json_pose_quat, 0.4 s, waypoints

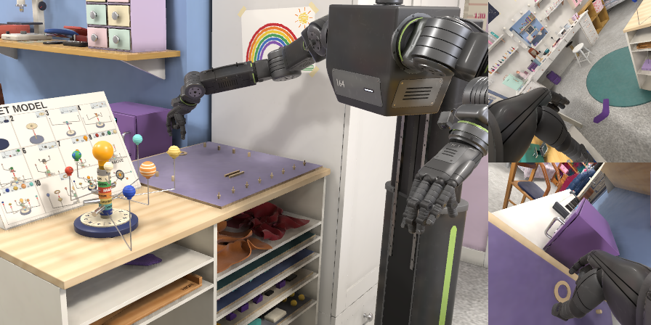R 341 -720 86, -4 1 -100, 35 -94 -3, 37, tips 12 5 104, 13 74 105, 5 36 62, -9 34 55, -18 32 50. L 286 470 217, 0 0 -100, -99 -17 0, 81, tips 13 10 103, 18 -89 104, 3 -90 105, -11 -90 102, -24 -88 86. Base. Camera 863 1104 525, -38 -89 -27, -92 38 2
{"right": {"position": [0.341, -0.720, 0.086], "rotation": [0.010, -0.984, -0.177, 0.021], "gripper": 0.037, "thumb": [0.012, 0.005, 0.104], "index": [0.013, 0.074, 0.105], "middle": [0.005, 0.036, 0.062], "ring": [-0.009, 0.034, 0.055], "little": [-0.018, 0.032, 0.050]}, "left": {"position": [0.286, 0.470, 0.217], "rotation": [0.002, -0.765, 0.644, -0.001], "gripper": 0.081, "thumb": [0.013, 0.010, 0.103], "index": [0.018, -0.089, 0.104], "middle": [0.003, -0.090, 0.105], "ring": [-0.011, -0.090, 0.102], "little": [-0.024, -0.088, 0.086]}, "base": [0.000, 0.000, 0.000]}

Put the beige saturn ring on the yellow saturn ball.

{"right": {"position": [0.299, -0.767, 0.063], "rotation": [0.001, -0.988, -0.154, 0.001]}, "base": [0.000, 0.000, 0.001]}
